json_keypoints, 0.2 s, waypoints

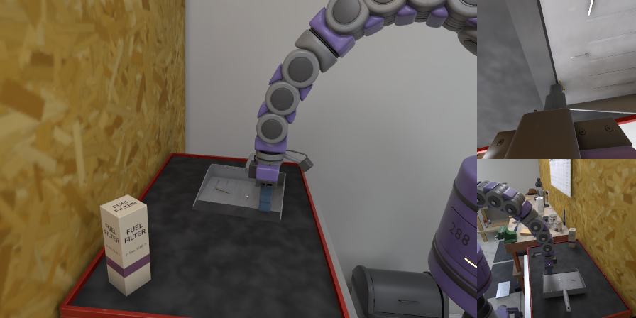R 535 -214 20, -1 1 -100, -30 -95 0, 0. Camera 703 461 427, -13 -92 -38, -99 11 6
{"arm": {"points": [535.7, -215.0, 139.9, 537.6, -204.6, 19.9, 531.6, -223.6, 19.8]}}

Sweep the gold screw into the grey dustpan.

{"arm": {"points": [531.5, -227.9, 139.3, 533.6, -217.7, 19.3, 527.5, -236.7, 19.3]}}
